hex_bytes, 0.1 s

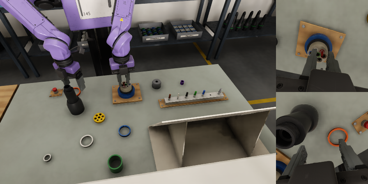R -293 510 534, 0 100 0, -93 0 37, 74. L -72 507 547, 0 100 0, -97 0 -23, 24. Base. Camera 601, -1 72 69, 100 2 0

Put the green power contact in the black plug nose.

80080080080080080036683376674F800800800BD8800800800
